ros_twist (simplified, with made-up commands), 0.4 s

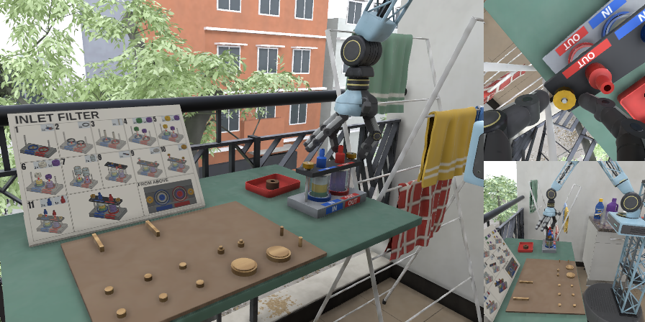R 649 -80 142, -1 0 -100, 56 83 0, 37, tips 0 -31 176, 30 125 157, 0 29 178, -30 125 157. Base. Camera -64 698 386, 83 -48 -27, -50 -87 2

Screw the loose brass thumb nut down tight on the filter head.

twist: {linear: {x: 0.000, y: 0.000, z: 0.000}, angular: {x: 0.00, y: 0.00, z: 0.00}}
gripper: {position: 0.026}
thumb: {thumb_x: 0.000, thumb_y: 0.018, thumb_z: 0.000}
index: {index_x: 0.000, index_y: 0.000, index_z: 0.000}
middle: {middle_x: 0.000, middle_y: -0.020, middle_z: 0.002}
ring: {ring_x: 0.000, ring_y: 0.000, ring_z: 0.000}
cmd_vel: {linear: {x: 0.000, y: 0.000}, angular: {z: 0.000}}
